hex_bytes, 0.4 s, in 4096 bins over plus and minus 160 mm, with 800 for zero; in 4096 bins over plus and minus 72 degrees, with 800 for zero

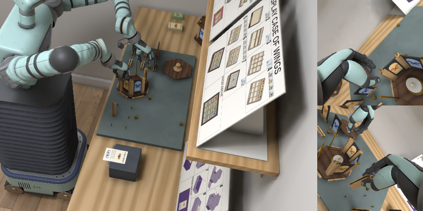R -61 1202 1178, -1 100 1, 100 1 8, 5, tips 12 29 105, 20 45 106, 5 49 105. L 38 1213 1307, 1 100 0, -98 1 18, 20, tips 13 -23 105, 20 -55 105, 6 -56 106. Base. Camera 2199, 7 76 65, 100 -9 0

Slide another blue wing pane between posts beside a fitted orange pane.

BAAA255DC813807397FE68008008008008008008008008002E9A4C7E87FB8037EDBFE8008008008008008007F380B7FF800800800
